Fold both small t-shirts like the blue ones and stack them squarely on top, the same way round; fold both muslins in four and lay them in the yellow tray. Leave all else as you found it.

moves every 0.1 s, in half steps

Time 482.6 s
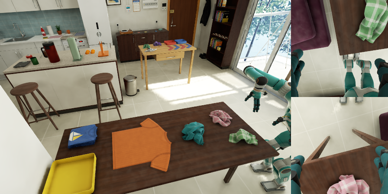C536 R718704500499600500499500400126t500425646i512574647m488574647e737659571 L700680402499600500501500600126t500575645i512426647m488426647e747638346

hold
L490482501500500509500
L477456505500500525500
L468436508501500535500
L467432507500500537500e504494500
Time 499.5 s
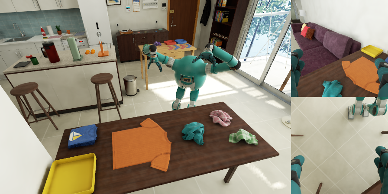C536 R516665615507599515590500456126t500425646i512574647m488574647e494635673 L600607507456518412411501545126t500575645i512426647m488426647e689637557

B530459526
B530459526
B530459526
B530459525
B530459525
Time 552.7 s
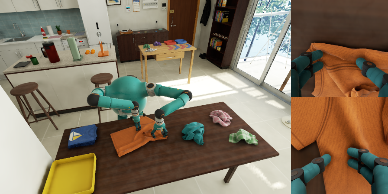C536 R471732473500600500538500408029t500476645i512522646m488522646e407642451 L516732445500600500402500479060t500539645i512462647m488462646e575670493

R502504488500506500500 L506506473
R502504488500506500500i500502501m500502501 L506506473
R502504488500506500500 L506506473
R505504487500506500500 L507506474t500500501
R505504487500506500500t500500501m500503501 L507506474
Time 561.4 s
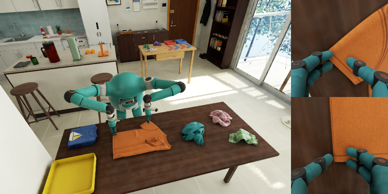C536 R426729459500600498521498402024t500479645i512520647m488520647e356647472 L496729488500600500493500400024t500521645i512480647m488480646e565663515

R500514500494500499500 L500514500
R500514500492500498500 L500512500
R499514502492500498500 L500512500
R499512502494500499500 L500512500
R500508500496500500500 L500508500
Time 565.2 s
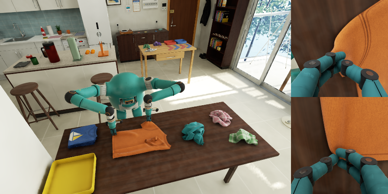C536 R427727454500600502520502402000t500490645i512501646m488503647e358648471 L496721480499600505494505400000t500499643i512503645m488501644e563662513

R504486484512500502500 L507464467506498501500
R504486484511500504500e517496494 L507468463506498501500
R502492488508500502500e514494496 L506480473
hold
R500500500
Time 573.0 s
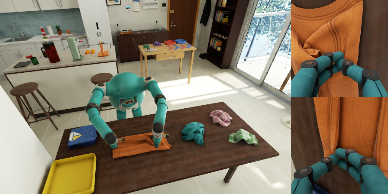C536 R432730431489585552518553417000t500490645i512501646m488502647e394669460 L509728423496598520503520402000t500501643i512499645m488500645e521673485

hold
Lt500504501i500496502
hold
Lt500504501
R500500496 L502492501494500499500i500496501m500495502
R502500492496500500500 L501480503488500498500t500505501m500494502
R503500490494500499500 L500470504483500498500
R502500488494500499500 L500470504481500497500t500505501i500495502
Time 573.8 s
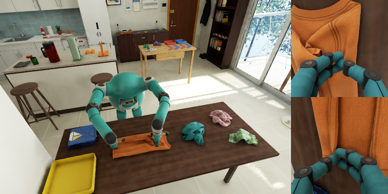C536 R432730429490586549518550416000t500490645i512501646m488502647e394669460 L509724423498599512503512401000t500502642i512499644m488500644e530669488

R502502488494500499500 L500472504481500497500t500505501m500493502
R504502489494500499500 L500472504483500498500i500494502m500493503
L499480502488500498500t500506501m500492503
hold
L500500500i500493503m500492503
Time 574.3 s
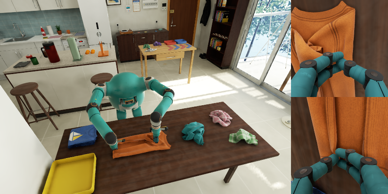C536 R433730427490588546518547414000t500490645i512501646m488502647e395669460 L509719424500600500503500400000t500503641i512499644m488500644e538665493

hold
L500498500
R499498497494500499500t500519490i500488493m500486492e490484501 L503486506500504500500t500510503i500489503m500487504
R500498496486500497500t500506496i500502498m500500497e474472502 L505472512500512500500t500519503i500483502m500480503
R499498497481500497500t500494500i500514500m500512500 L508462518500516500500t500524502i500477501m500476502
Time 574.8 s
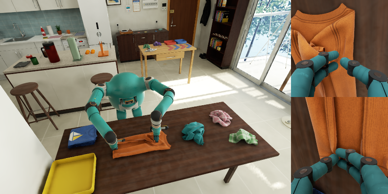C536 R433730427491590542518543411000t500490645i512502646m488503646e392666460 L509716425500600500499500400008t500513644i512488648m488488647e540663494

R499500497481500497500t500491500i500516500m500514500 L508460518502516501500t500520501i500481500m500480500
R500498496481500497500t500489501i500516501m500515501 L509462516502514501500m500489499
R500498496482500495500t500494501i500508501m500507501 L508464518500516500500t500504500i500496499m500496499
R501496494482500495500t500499501i500502501 L510458519498524499500t500500501m500500499
R502496492483500498500t500499500i500501500 L511454522495532497500i500501499
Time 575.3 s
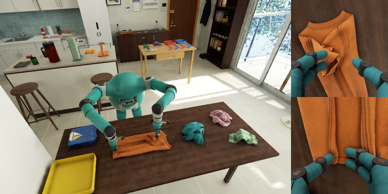C536 R433730425495597526520526405020t500481646i512518647m488518647e383660461 L512705430500600499482499402045t500532645i512470647m488469647e544658497

R501496489483500498500t500504499i500497499m500497499 L514454524493536496500m500501500
R502496488484500496500t500508497i500494498m500494498 L517456523493538496500t500499500m500501500
R502494488484500496500t500507498 L514454524495540497500t500499500
R502492488484500496500t500504499i500497499 L514456524495538497500e523476529
R507476495486498497500t500500501m500499500e493472508 L513462518496526500500t500499500m500501500
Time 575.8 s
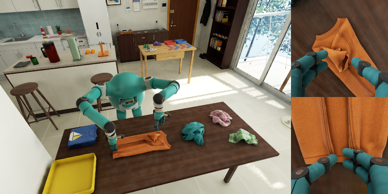C536 R434728422498599511520511403008t500488643i512513645m488513645e379656462 L516693436502600492449494414043t500531645i512471647m488471647e551652504

R516454504491500500500t500494502i500504502m500504502 L511470513t500498500i500501500
R518438508494500499500 L509476512
R520438509495500497500m500504501 L510478510t500499500
R518436508494500499500 L509478509
R519438511496500500500 L509478509
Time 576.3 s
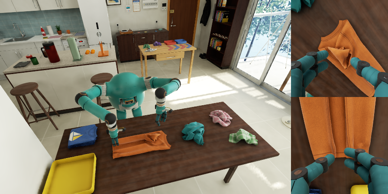C536 R438713423499600503521503402017t500482645i512517647m488516647e379648465 L518686439501600491445493417040t500529645i512472647m488471647e553649507

R520438509496500500500 L509476512
R518438508496500500500e511468513 L509476512
R512458507496500498500e509474509 L508484507
R505484503
hold
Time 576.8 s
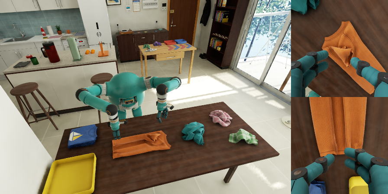C536 R442701425500600500521500402018t500482645i512517647m488517647e381642468 L521681442501600491445493416040t500529645i512472647m488471647e554648509

hold
hold
B505496500
B514489499
B523481498
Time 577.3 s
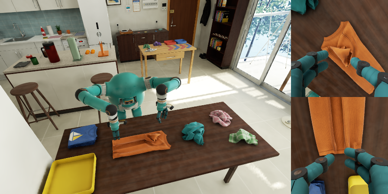C536 R441701423500600499521499402018t500482645i512517647m488517647e379642465 L520681440501600491445493416040t500529645i512472647m488471647e552648506

L495504493 B526479498
B520484499
B509493500
hold
hold
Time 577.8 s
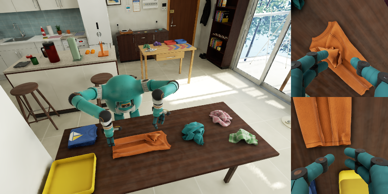C536 R435701413500600500520500402018t500482645i512517647m488517647e374642456 L514681429501600492445494417040t500529645i512472647m488471647e547648496

hold
hold
hold
hold
R474496513500486500500t500496500i500504500m500504500 L478510499500508500500t500496500i500504500m500505500
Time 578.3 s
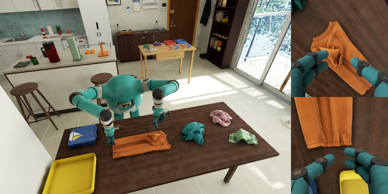C536 R435701413500600500520500402018t500482645i512517647m488517647e374642456 L514681429501600491445494417040t500529645i512472647m488471647e547648497

R449494527500470500500t500489500i500511500m500511500 L455520498503516499500t500495500i500505500m500506500
R437490532500464500500 L444522499503520499500t500495500i500505500m500506500
R439490532502464501500 L444522499503522499500t500499500i500501500m500501500
R440490533502466501500 L446524498504522500500t500494498i500505499m500505498
R440492533502466501500 L446524498504520500500t500498500i500502500m500502500
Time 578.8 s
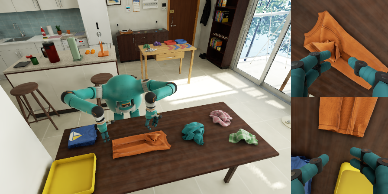C536 R420699421500600500549499413039t500471645i512527647m488527647e357641461 L500687429501600494431496428030t500524645i512477646m488477647e542650491

R439492532502466501500e435498531 L446522498502520501500t500495499i500504499m500505499
R439490532502464501500e440500531 L446522498502520501500t500491497i500507498m500508498
R440490533503464499500e441504532 L446522498503520499500t500501500i500500501m500499500
R441492532503466499500 L446522498503520499500t500503501i500498501m500497501
R440492531500466500500 L446522498503520499500
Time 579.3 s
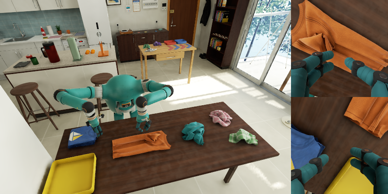C536 R404697430501600500574500433040t500471645i512528647m488528647e340642469 L486693428500600496419498442022t500520644i512481646m488481646e534652485

R439490532500466500500 L448522499503520499500
R439490532502466501500 L448522499503520499500t500501501
R440492533502466501500 L446524498504520502500
R441492532502464501500 L446524498504520502500
R440490531502464501500 L445524497503520499500
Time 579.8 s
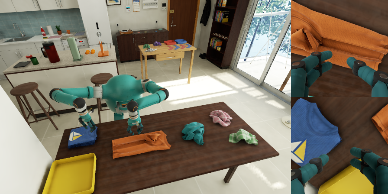C536 R387694439501600500592499461040t500471645i512528647m488528647e326646480 L471700428500600500409500458026t500522646i512479647m488479647e525655480

R445486525500466500500 L437530495502516496500
R454484518500466500500 L429536493502512496500
R456484514502466501500 L425540491500512496500
R456484514502466501500 L425542491501512494500e426512485
R456484514502466501500 L424540493501512494500
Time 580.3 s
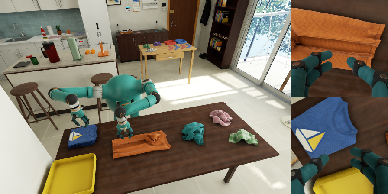C536 R374690444500600500600500492040t500471645i512528647m488528647e317650489 L453709426504600501405504470026t500522646i512479647m488479647e507659474

R457482515500464500500 L422538492500512496500
R457482515500464500500 L425540491500512496500
R458484514500468500500 L430540491500510496500
R475490509502480501500 L453540495499506497500
L477542496
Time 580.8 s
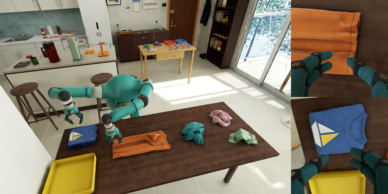C536 R363686447501600500598499520040t500471645i512528647m488528647e312653495 L434720424509600502403509479026t500522646i512479647m488479647e486665473

L491542495500500500500
L495538497
L496524500
hold
R500500500
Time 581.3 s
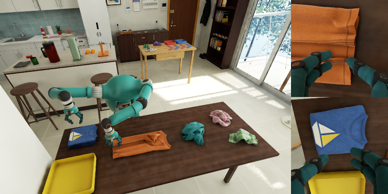C536 R364686447500600500598500521040t500471645i512528647m488528647e313653495 L433728424509600502403509479026t500522646i512479647m488479647e484669472

L500500500
hold
L498506499
L496512498
L495516497
L495514497
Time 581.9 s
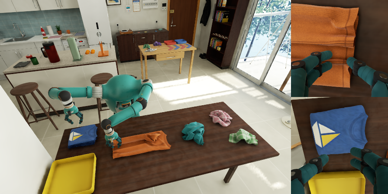C536 R364686447500600500598500521040t500471645i512528647m488528647e313653495 L432730423509600502403509479026t500522646i512479647m488479647e483670472

L495514497
L496514498
L498510499
hold
hold
L504506500t500496500i500505500m500505500
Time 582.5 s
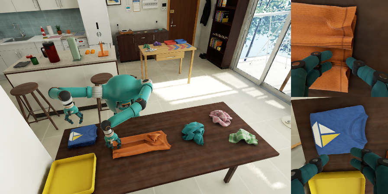C536 R364686447500600500598500521040t500471645i512528647m488528647e313653495 L431732423508600502402508479025t500521645i512479647m488479647e482672472

L506506501
L509506500i500505500m500505500
L509504500t500496501i500505500m500506500
L509504500i500505500m500506500
L508504502t500496501i500505500m500506500
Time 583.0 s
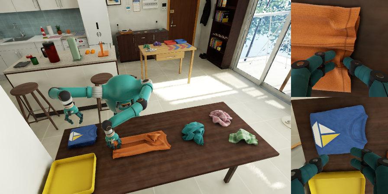C536 R364686447500600500598500521040t500471645i512528647m488528647e313653495 L433732423508600502402508479012t500515645i512486647m488485647e484672472

L510506503t500495500i500505500m500506500
L508506502t500495500i500505500m500506500
Lt500495500i500505500m500506500
L504504500t500495500i500505500m500506499
Lt500495500i500505500m500507499
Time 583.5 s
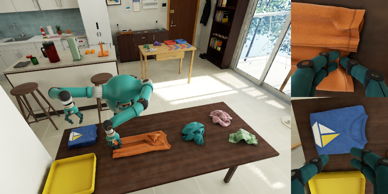C536 R364686447500600500598500521040t500471645i512528647m488528647e313653495 L434732424508600502402508479001t500509646i512492647m488491648e486671472

Lt500494500i500506500m500507499
L500506500t500500499i500506499m500507499
Lt500493497i500506498m500506498
Lt500483492i500513494m500514494
Lt500475487i500518490m500520490
Lt500473485i500520489m500521489
hold
